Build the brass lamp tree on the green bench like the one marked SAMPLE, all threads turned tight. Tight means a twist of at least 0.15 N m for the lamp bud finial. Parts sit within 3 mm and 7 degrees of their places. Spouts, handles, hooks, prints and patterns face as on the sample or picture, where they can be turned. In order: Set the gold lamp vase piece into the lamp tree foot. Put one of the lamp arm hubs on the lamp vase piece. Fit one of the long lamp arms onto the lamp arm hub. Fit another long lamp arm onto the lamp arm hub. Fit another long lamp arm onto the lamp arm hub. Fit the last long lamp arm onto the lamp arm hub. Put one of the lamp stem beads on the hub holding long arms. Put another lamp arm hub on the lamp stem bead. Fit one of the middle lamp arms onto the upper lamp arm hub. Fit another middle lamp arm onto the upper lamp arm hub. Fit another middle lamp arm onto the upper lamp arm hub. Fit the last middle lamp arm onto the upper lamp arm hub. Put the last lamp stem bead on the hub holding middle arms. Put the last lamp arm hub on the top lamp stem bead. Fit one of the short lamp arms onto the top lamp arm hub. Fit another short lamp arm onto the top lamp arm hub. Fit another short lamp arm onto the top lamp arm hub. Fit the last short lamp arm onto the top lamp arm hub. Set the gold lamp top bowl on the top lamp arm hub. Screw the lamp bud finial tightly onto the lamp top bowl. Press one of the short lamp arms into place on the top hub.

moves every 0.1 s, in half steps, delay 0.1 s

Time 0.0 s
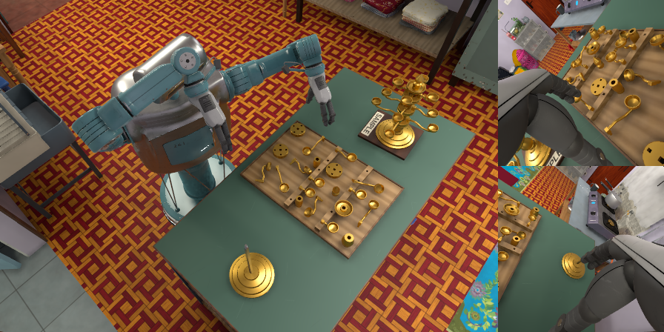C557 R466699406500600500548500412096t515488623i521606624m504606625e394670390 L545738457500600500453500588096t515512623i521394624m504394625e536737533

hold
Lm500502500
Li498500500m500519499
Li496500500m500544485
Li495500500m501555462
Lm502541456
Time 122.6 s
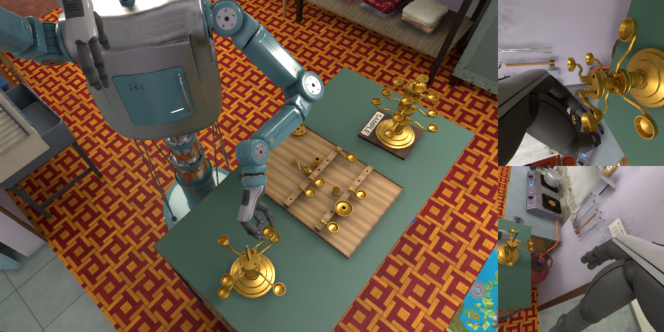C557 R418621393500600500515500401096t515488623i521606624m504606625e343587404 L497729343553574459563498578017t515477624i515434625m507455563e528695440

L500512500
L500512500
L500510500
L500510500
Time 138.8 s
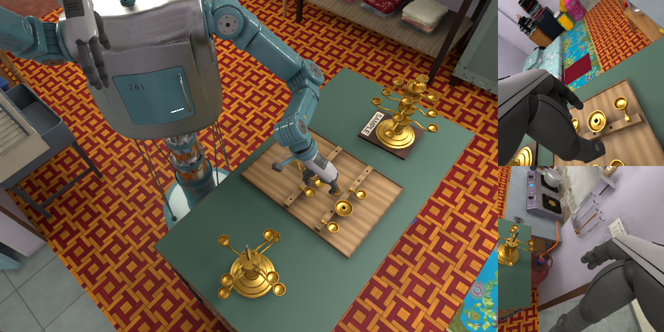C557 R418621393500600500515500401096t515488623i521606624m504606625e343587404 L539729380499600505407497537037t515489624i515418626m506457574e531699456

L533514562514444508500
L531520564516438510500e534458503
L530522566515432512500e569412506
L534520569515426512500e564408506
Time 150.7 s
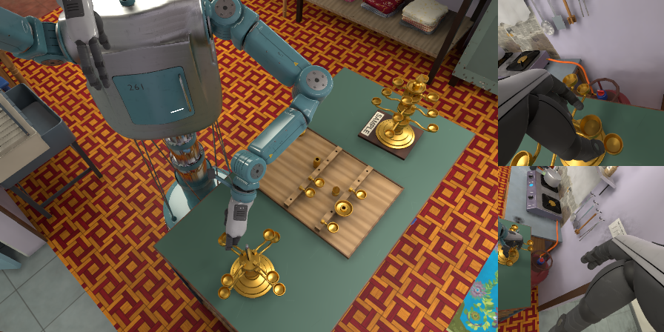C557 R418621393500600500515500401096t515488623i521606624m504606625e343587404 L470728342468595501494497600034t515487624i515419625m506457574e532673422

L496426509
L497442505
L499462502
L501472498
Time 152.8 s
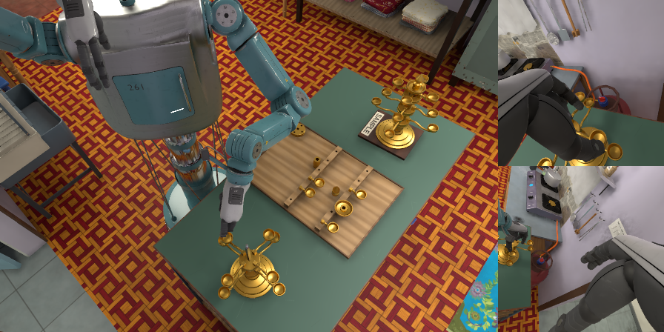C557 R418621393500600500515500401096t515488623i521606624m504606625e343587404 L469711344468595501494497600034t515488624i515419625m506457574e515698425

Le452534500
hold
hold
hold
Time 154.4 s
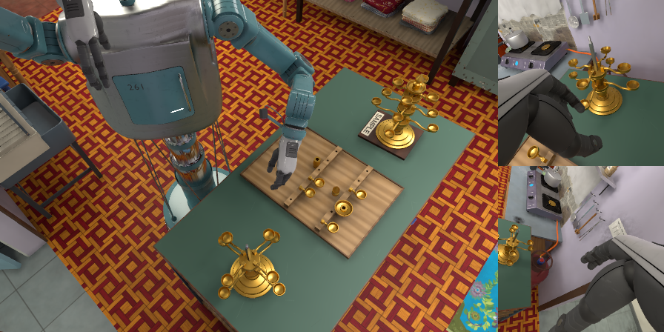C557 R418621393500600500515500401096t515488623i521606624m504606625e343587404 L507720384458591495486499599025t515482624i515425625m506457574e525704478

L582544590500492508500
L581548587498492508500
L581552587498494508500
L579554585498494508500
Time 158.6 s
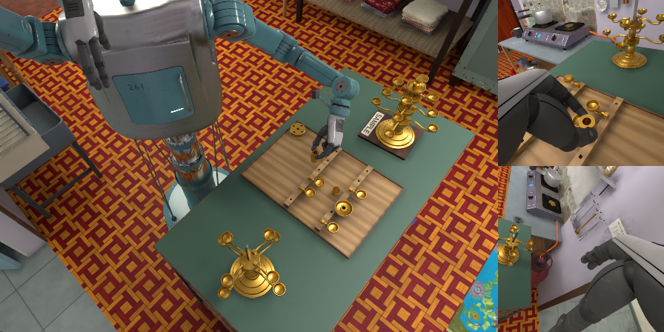C557 R418621393500600500515500401096t515488623i521606624m504606625e343587404 L537738413447584487475499597008t515469624i515436625m506456564e516702499

L447424410
L444430407500496500500e533504445
L444434405
L443440402498496501500
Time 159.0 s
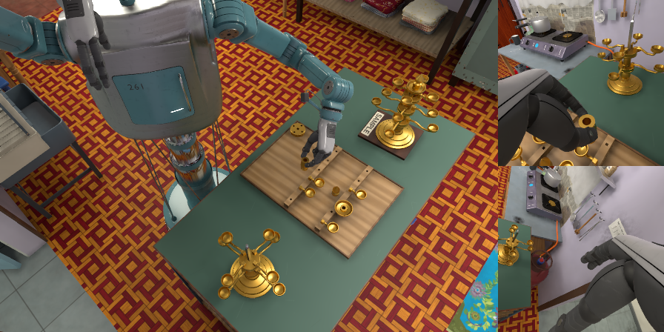C557 R418621393500600500515500401096t515488623i521606624m504606625e343587404 L526723394448584487474499596008t515469624i515436625m507456563e524702487

L441444402
L439448399
L440450398500496500500
L440452396e505496384
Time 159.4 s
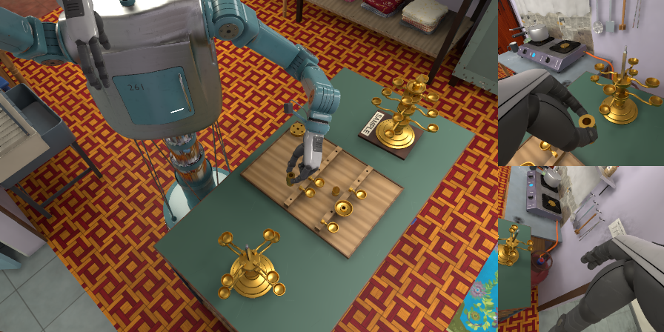C557 R418621393500600500515500401096t515488623i521606624m504606625e343587404 L513711373448584486472499596008t515469624i515436625m507456563e531699467

L438456395
L436460395498498501500
L436464397498496501500
L441468402
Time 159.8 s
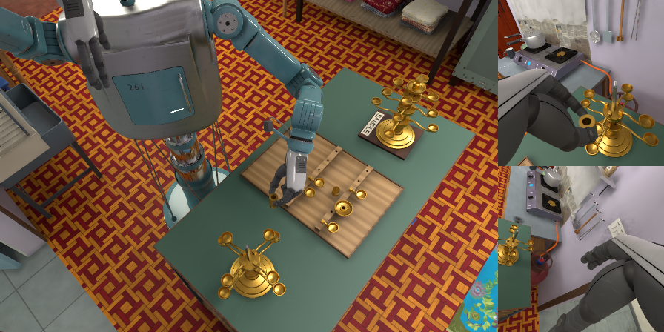C557 R418621393500600500515500401096t515488623i521606624m504606625e343587404 L500703351448584484470499596008t515469624i515436625m507456563e527698442

L445474409
L452482421
L459490434
L469500451500498500500
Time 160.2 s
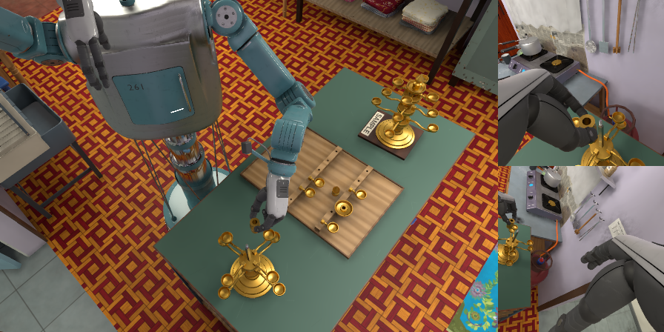C557 R418621393500600500515500401096t515488623i521606624m504606625e343587404 L490697333448584484470499595008t515469624i515436625m507456563e519695425

L481512470
L491514485t503487496m500499499
L497510497
hold
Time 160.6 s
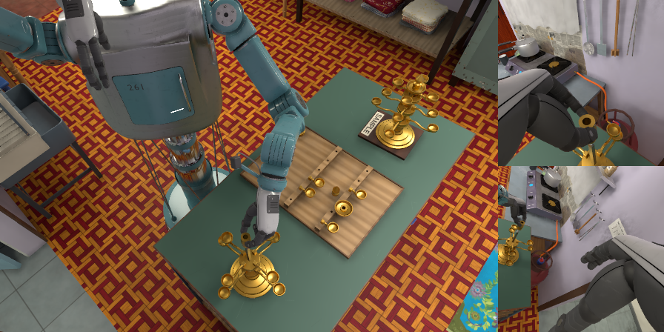C557 R418621393500600500515500401096t515488623i521606624m504606625e343587404 L486699327448584484469499595008t515469624i515436625m507455563e516695422

hold
hold
L500504500498500499500
L502510501497500497500
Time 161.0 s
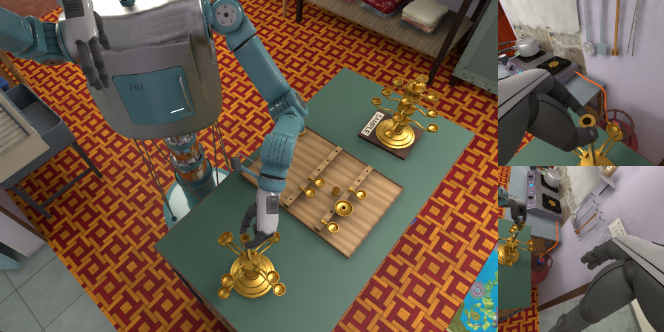C557 R418621393500600500515500401096t515488623i521606624m504606625e343587404 L486700328448584483469500595009t516469624i515436625m507455562e516695422

L502518501
L500524500
L500532500
L500536500
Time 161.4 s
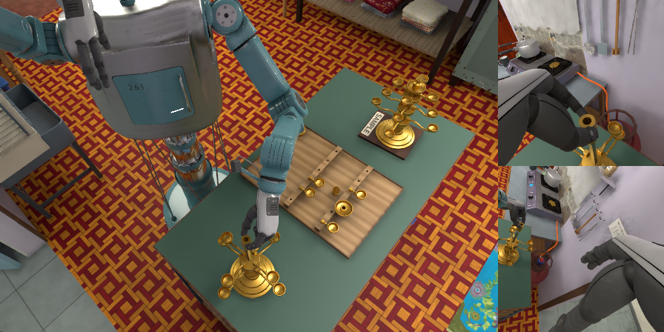C557 R418621393500600500515500401096t515488623i521606624m504606625e343587404 L486704328449584482469501595009t516469624i515436625m507455562e515697424

L500542500
L500552500
L500564500
L500572500t500487496
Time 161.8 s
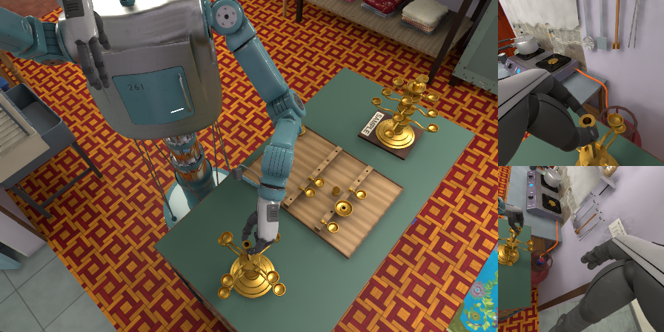C557 R418621393500600500515500401096t515488623i521606624m504606625e343587404 L486714328449584482469501595009t517470624i515436625m507455562e514701427

L500562500
L500546500
L500532500
L500520500
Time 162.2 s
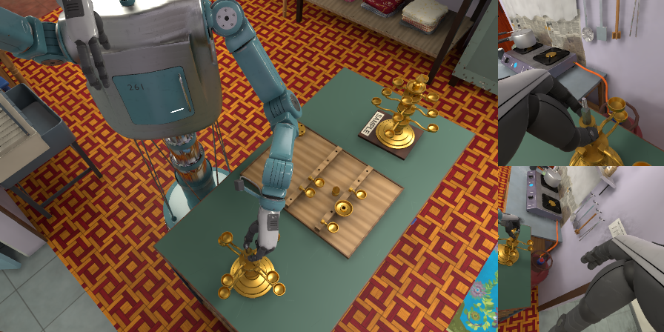C557 R418621393500600500515500401096t515488623i521606624m504606625e343587404 L486725328449584482469501595009t516470624i515437625m507455562e512704430

L500518500
L501514498
L501508498
L500502500
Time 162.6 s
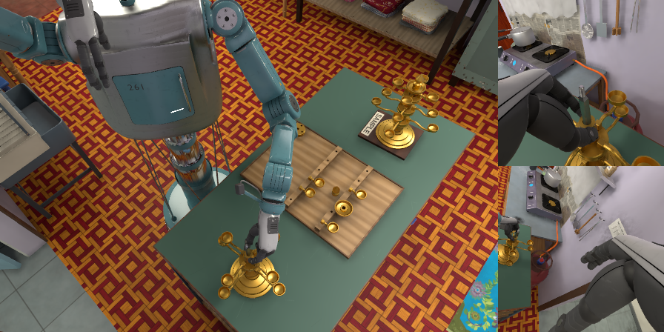C557 R418621393500600500515500401096t515488623i521606624m504606625e343587404 L486729328449584482469501595009t516470624i515437625m507455562e512704430

L500502500
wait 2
Lt500493498i501506498
Lt500501500i500501500
Li500499500
Lt500501500i500498500
Lt500502500i500498500
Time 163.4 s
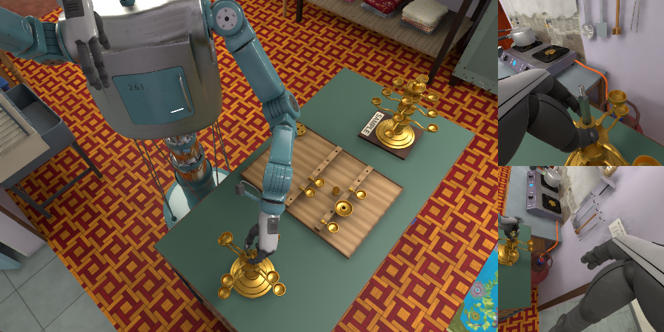C557 R418621393500600500515500401096t515488623i521606624m504606625e343587404 L486729328449584482469501595011t516472624i515435625m507455562e512704430

Lt500503500i500497500
Lt500509500i500492500m500501504
Lt500514500i500486500m500502507
Lt500517500i500483500m500501508
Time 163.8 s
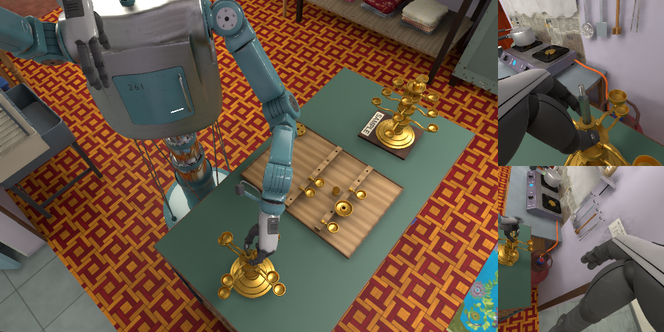C557 R418621393500600500515500401096t515488623i521606624m504606625e343587404 L486729328449584482469501595020t515477624i515429625m507456564e512704430

Lt500518500i500482500m500501507
Lt500515500i500485500m500500505
Li500491500
hold
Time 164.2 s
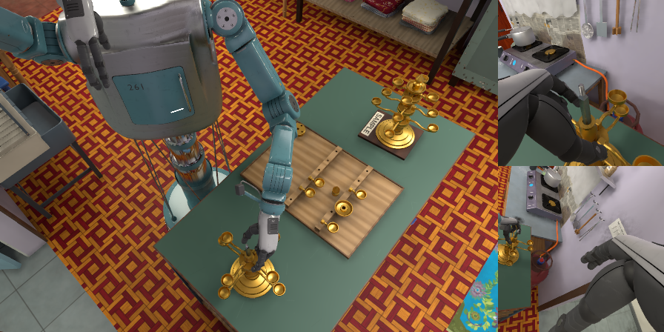C557 R418621393500600500515500401096t515488623i521606624m504606625e343587404 L486729328449584482469501595050t515497624i515408625m507457573e511704430

Lm500500501
L504494501
L508486502
L516474508
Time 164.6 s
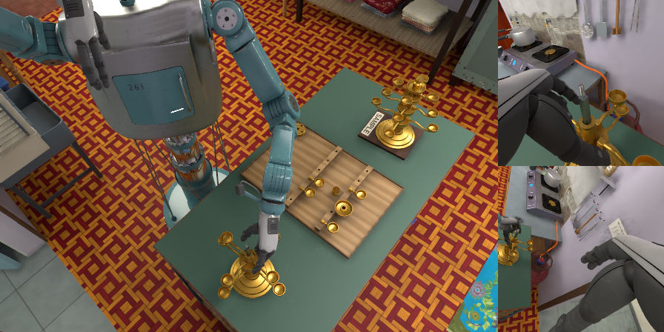C557 R418621393500600500515500401096t515488623i521606624m504606625e343587404 L487728328449584482469501595054t515500624i515406625m506457574e512704430

L523464514500496500500
L530462526500492500500
L534468544500488500500
L531480556502486501500
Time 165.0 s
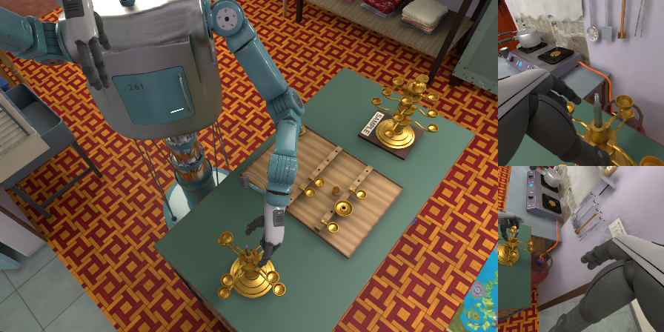C557 R418621393500600500515500401096t515488623i521606624m504606625e343587404 L492721332450584480465501594054t515500624i515406625m506457574e517703435

L525492556501486502500
L517498548500490500500
L511502538500494500500
L506502524
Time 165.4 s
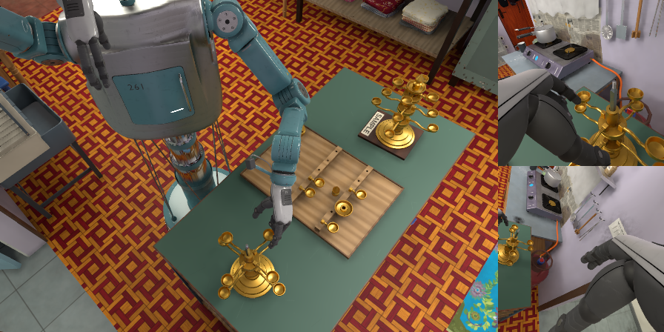C557 R418621393500600500515500401096t515488623i521606624m504606625e343587404 L497719343452584476457501590054t515500624i515406625m506457574e521705445

L504502509
hold
hold
L500500500
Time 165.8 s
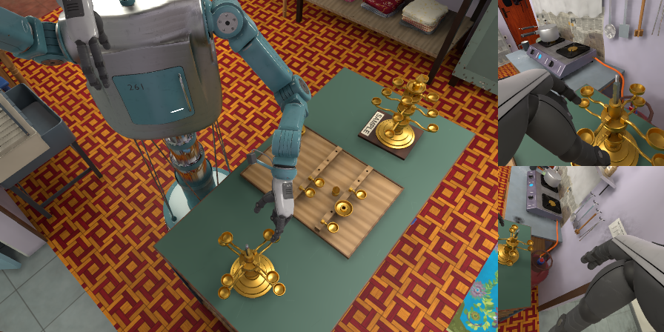C557 R418621393500600500515500401096t515488623i521606624m504606625e343587404 L497720345452584476456501590054t515500624i515406625m506457574e521705446

L500500500500498500500 B501499500
B506492500
B515481500
B523472500
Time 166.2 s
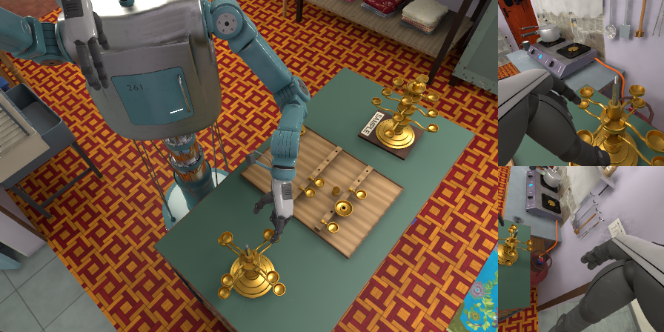C557 R416620391500600500515500401096t515488623i521606624m504606625e340587401 L495720342452584475455501590054t515500624i515406625m506457574e518705443

B525470500
B520476500
B510488500
hold
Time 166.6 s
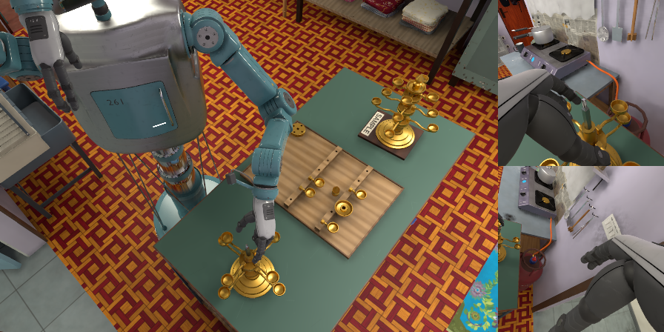C557 R405621378500600500515500401096t515488623i521606624m504606625e331587390 L485720330452584476456501590054t515500624i515406625m506457574e509705433

hold
L501500502
hold
hold
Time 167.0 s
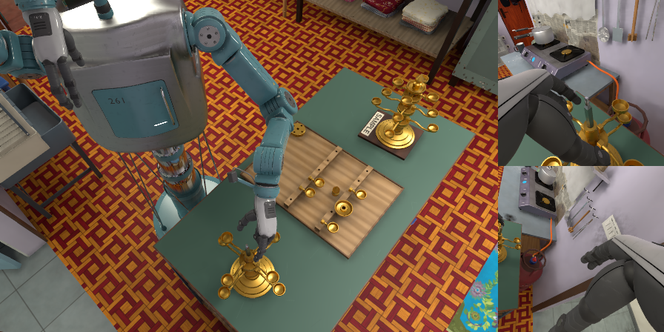C557 R406621380500600500515500401096t515488623i521606624m504606625e332587391 L486720332452584475455501590054t515500624i515406625m506457574e509705434

hold
hold
hold
hold
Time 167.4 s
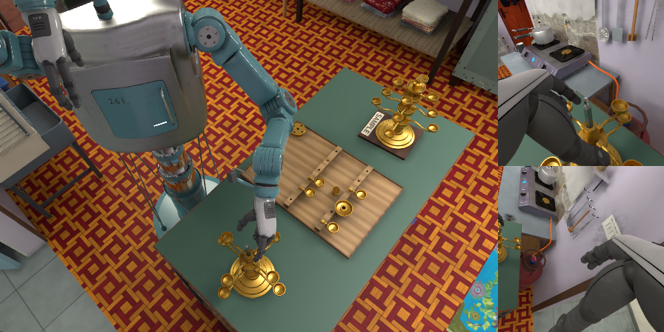C557 R406621380500600500515500401096t515488623i521606624m504606625e332587391 L486720332452584475455501590054t515500624i515406625m506457574e509705434

L506502518
L513504538500498500500
L519508561
L524512576500496500500
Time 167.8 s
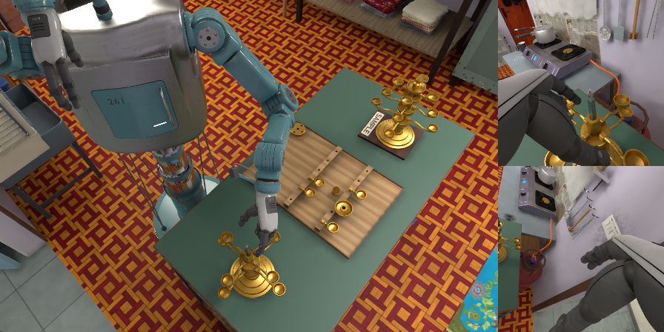C557 R406621380500600500515500401096t515488623i521606624m504606625e332587391 L488721339452584475455501589054t515500624i515406625m506457574e511705441

L530514592500496500500
L534516606500494500500
L536518615502494501500
L535520619502494501500
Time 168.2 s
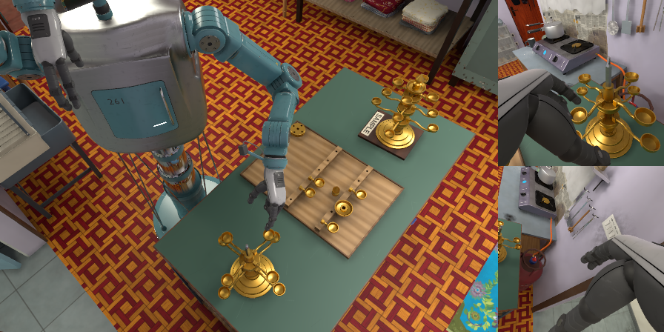C557 R406621380500600500515500401096t515488623i521606624m504606625e332587391 L495724360453584473451501587054t515500624i515406625m506457574e515702465

L537522619502492501500
L540522618500492500500e458468630
L540524618500492500500
L539526620502490501500
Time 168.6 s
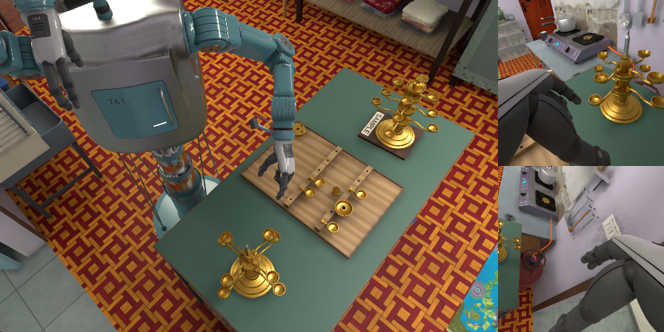C557 R406621380500600500515500401096t515488623i521606624m504606625e332587391 L503728385455584470446501584054t515500624i515406625m506457574e507695493

L537526619502490501500e434448603
L539528620502490501500e408470585
L540530618502490501500e384500563
L538532617502490501500e376518538
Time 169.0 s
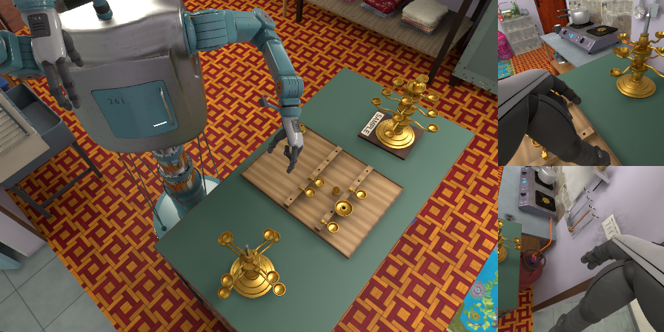C557 R406621380500600500515500401096t515488623i521606624m504606625e332587391 L512734410457584467440501580054t515500624i515406625m506457574e489689511

L536534617500492500500e388522518
L536536615500492500500e417504516
L536540615502492501500e448488516
L537542613502492501500
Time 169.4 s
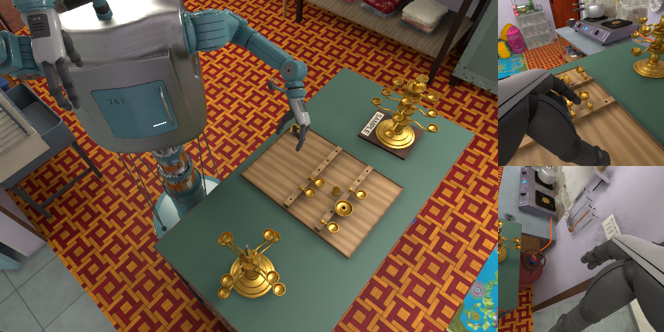C557 R406621380500600500515500401096t515488623i521606624m504606625e332587391 L520741434459584464434500576054t515500624i515406625m506457574e470690515

L535546610500492500500
L533550604500494500500
L528554590502496501500
L526554575502496501500
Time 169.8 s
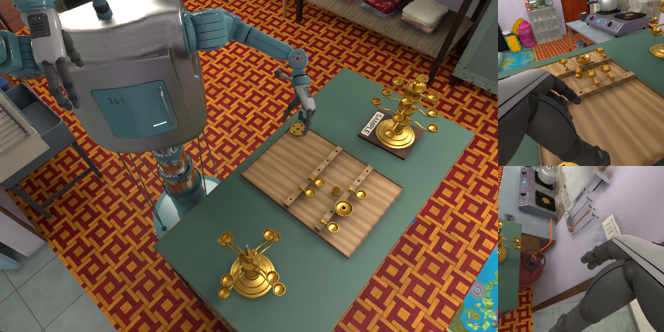C557 R406621380500600500515500401096t515488623i521606624m504606625e332587391 L527751456460584462431500572054t515500624i515406625m506457574e467690515

L520554557502496499500
L512552540
L507544522
L503534511500498500500
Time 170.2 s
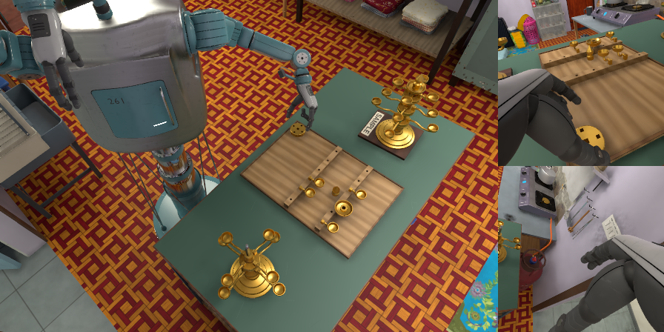C557 R406621380500600500515500401096t515488623i521606624m504606625e332587391 L530762465462584461429500571054t515500624i515406625m506457574e469694512

L501520504
L500508500
hold
hold
L502518501502502501500t500497500i500503500
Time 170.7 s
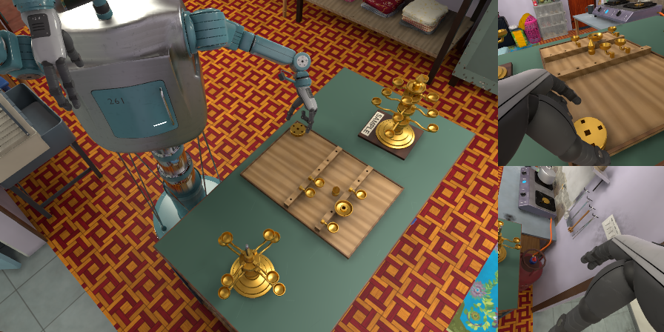C557 R406621380500600500515500401096t515488623i521606624m504606625e332587391 L530764465462584461429500570054t515500624i515406625m506457574e470695511

L504536501t500495500i500505500
L502540501t500495500i500505500
L500530500t500495500i500505500
L500516500t500495500i500505500
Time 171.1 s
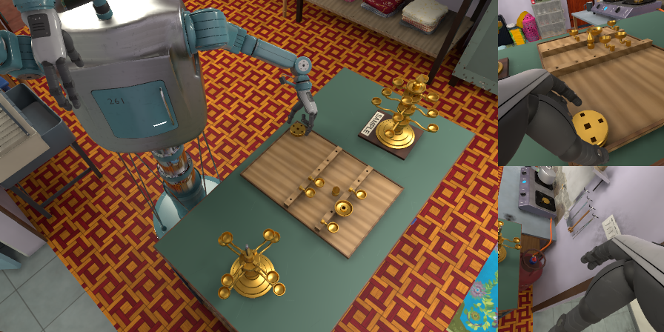C557 R406621380500600500515500401096t515488623i521606624m504606625e332587391 L530771466461584462429500571047t515496624i515411625m506457574e472699508

Lt500495500i500505500
Lt500496500i500505500
Lt499501500i500505500
Li500505500
